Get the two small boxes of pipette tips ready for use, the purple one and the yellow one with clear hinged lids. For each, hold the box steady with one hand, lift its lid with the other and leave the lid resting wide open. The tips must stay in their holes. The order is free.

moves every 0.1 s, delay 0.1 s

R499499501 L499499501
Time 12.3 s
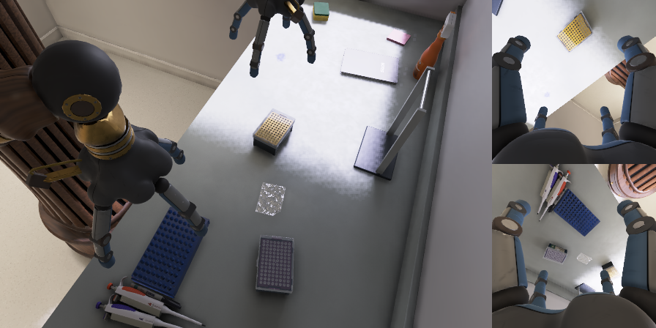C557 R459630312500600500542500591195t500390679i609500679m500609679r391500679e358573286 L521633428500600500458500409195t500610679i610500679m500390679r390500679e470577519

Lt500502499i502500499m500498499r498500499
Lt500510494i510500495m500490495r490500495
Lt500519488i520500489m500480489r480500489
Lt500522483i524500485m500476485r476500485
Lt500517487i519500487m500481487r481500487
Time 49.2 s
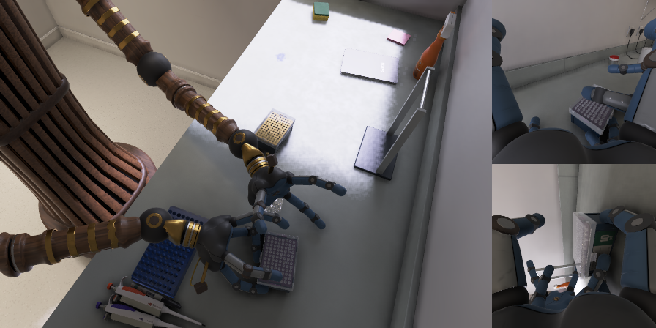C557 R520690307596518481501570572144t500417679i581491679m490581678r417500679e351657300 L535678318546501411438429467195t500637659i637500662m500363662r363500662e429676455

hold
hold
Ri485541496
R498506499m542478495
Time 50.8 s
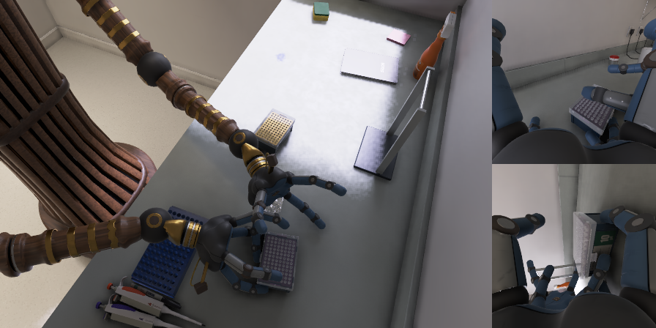C557 R520690307596518481501570572145t500417679i582491679m490582678r417500679e351657300 L535678318546501411438429467195t500637659i637500662m500363662r363500662e429676455

hold
Ri488540496
hold
Rm542480496
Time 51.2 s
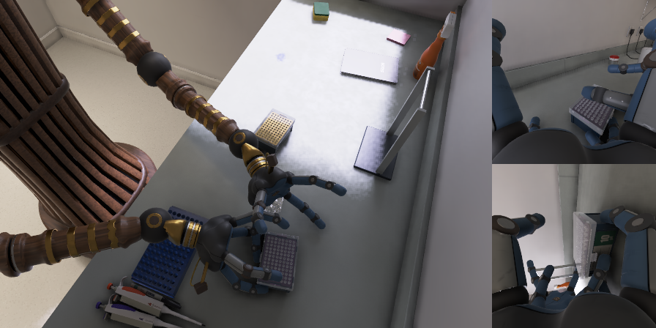C557 R520690307596518481501570572145t500417679i582491679m490582678r417500679e351657300 L535678318546501411438429467195t500637659i637500662m500363662r363500662e429676455

hold
Rm541481496
Ri488540496
hold
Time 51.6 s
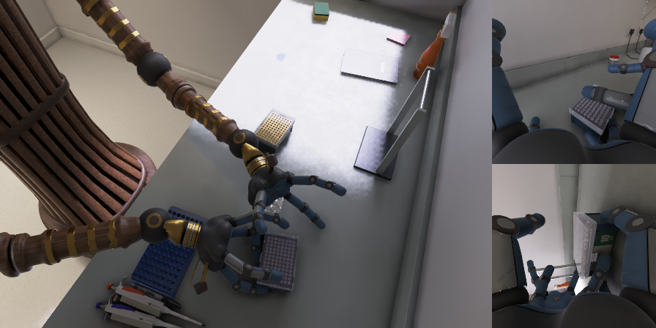C557 R520690307596518481501570572145t500417679i582492679m490582678r417500679e351657300 L535678318546501411438429467195t500637659i637500662m500363662r363500662e429676455

hold
Ri489540496
hold
L500499501501500500500
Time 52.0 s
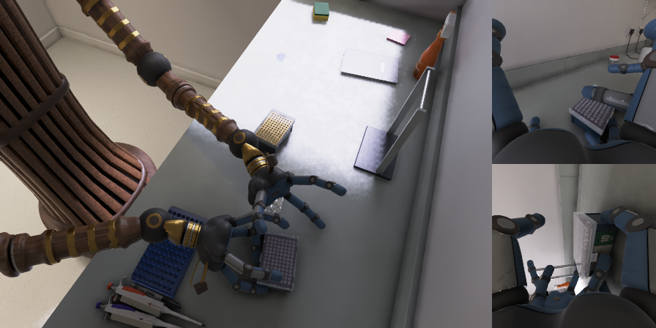C557 R520690307596518481501570572145t500418679i582492679m490583678r417500679e351657300 L535678318546501411438429467195t500637659i637500662m500363662r363500662e429676455

L501499502
L502499503
L502500502
Ri489540496 L501499501
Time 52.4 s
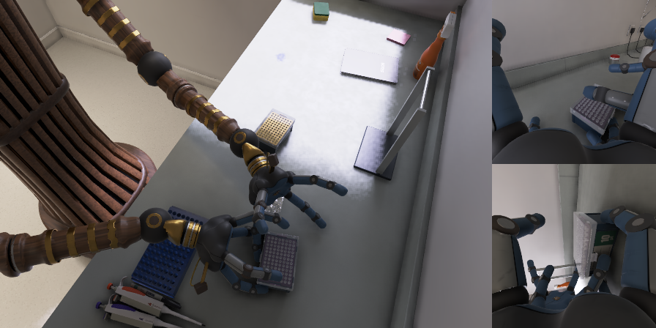C557 R520690307596518481501570572145t500418679i582492679m490583678r417500679e351657300 L536678318546502411438430466195t500637659i637500662m500363662r363500662e430676455

L500497501
L500496501
R498508499 L500495500
L500494500r499500500
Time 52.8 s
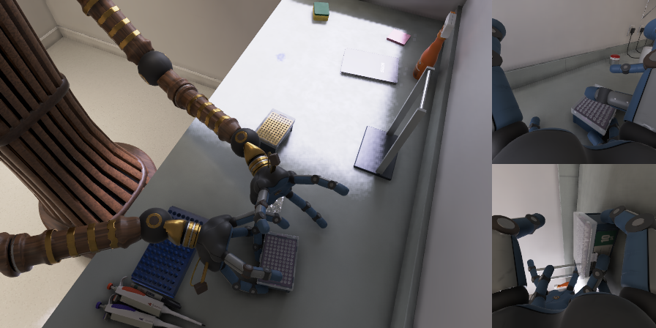C557 R520690307596518481501570572145t500418679i582492679m491583678r417500679e351657300 L536678318546502411438429466195t500637659i637500662m500363662r362500662e431675455

L500493499
L499493499
R498508499m541481496 L499493499r503501502
Ri490540496 L499493499
